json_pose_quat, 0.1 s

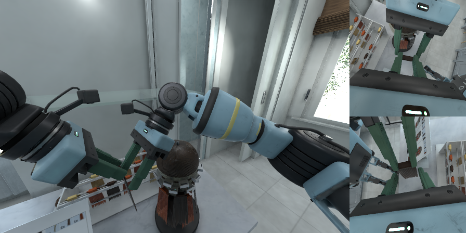R 432 83 375, -37 52 -77, 81 58 0, 55. L 418 103 406, 35 -49 -79, -82 -58 0, 27. Base. Camera 212 -7 597, 94 -7 -34, -7 -100 0
{"right": {"position": [0.432, 0.083, 0.375], "rotation": [0.301, -0.431, -0.836, -0.156], "gripper": 0.055}, "left": {"position": [0.418, 0.103, 0.406], "rotation": [0.146, 0.841, -0.437, 0.285], "gripper": 0.027}, "base": [0.000, 0.000, 0.000]}

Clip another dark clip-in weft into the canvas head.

{"right": {"position": [0.429, 0.086, 0.371]}, "left": {"gripper": 0.015}}
